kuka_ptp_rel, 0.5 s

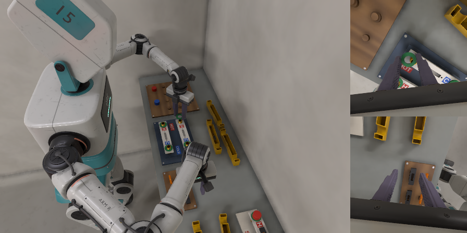R joints 89 50 -95 111 -93 85 -36, 428 -217 108, 0 0 -100, -99 -12 0, 53. L joints 74 51 -83 110 -102 88 -73, 424 227 69, 0 0 -100, 75 -66 -1, 37. Torso joints 387. Base. Camera 325 -643 991, 6 68 -73, 99 -10 -2

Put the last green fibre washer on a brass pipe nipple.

L: PTP_REL {A1 -0.34, A2 -2.48, A3 -0.30, A4 -0.58, A5 -0.73, A6 0.05, A7 1.89}
L: GRIP(26.9)
